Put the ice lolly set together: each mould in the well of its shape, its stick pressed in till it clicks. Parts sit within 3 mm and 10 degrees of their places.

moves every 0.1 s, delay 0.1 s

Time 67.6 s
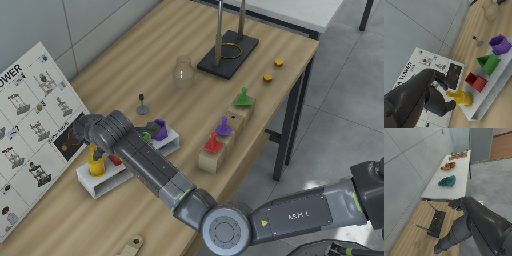C546 R581649536426563525547521585096t515488623i521606624m504606625r487607622l472604602e678605521 L439723451471596505533515407032t514477624i523429625m506430625r490459562l479461556e515698376

L541486515503502504500l500500502e507512481
L552494518503503505500r500500501l500500502
L556497520504503505500
L557500521503503505500
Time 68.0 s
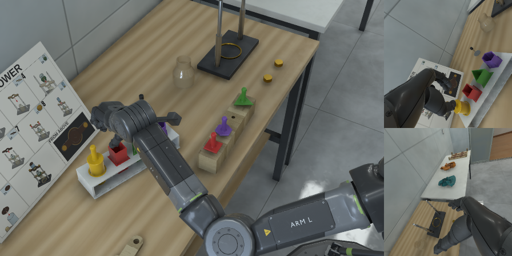C546 R581649536426563525547521585096t515488623i521606624m504606625r487607622l472604602e678605521 L454718457466594510530520407032t514477624i523429625m506430625r490460566l478461558e519703369

L556499521503503504500l501500501
L556499522503503503500
L555499521503503502500
L556500522
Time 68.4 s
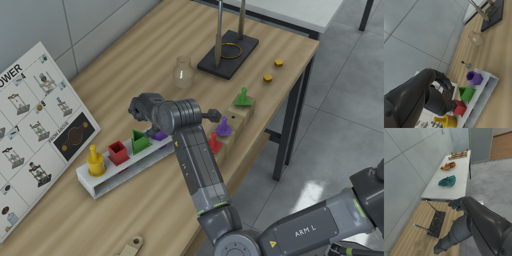C546 R581649536426563525547522585096t515488623i521606624m504606625r487607622l472604602e678605521 L475718465461591515525526407032t514477624i523429625m506430625r490460566l479461559e523710368

L555500521501502500500
L556499521501503499500
L556499521501503499500
L555499521501503499500
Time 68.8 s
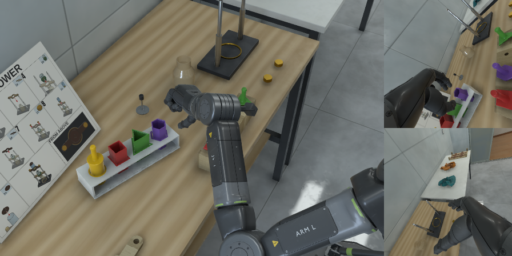C546 R581649536426563525547522585096t515488623i521606624m504606625r487607622l472604602e678605521 L496718473462591518522528407032t514477624i523429625m506430625r490460566l479461559e526715373

L554501521500502499500
L549502520496501499500
L544505518493499499500
L528513512494499499500
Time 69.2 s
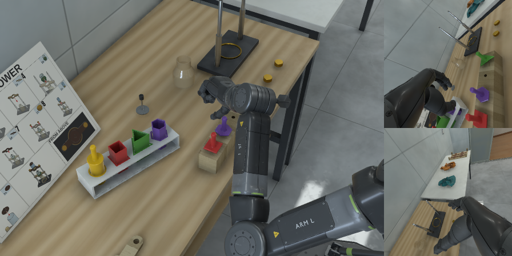C546 R581649536426562525547522585096t515488623i521606624m504606625r487607622l472604602e678605521 L516719481463591517521526406032t514477624i523429625m506430625r490460566l479461559e530719384

L513521505
L501519499
L499509498500500500500
hold
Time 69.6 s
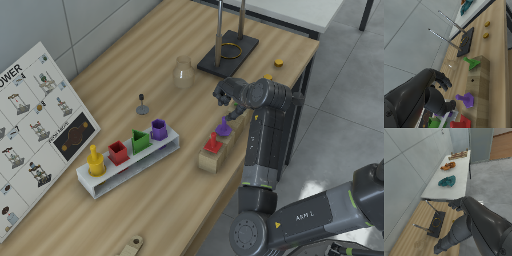C546 R581649536426562525547522585096t515488623i521606624m504606625r487607622l472604602e678605521 L521725483463592513522522405032t514477624i523429625m506430625r490460566l479461559e532722385

hold
hold
hold
hold
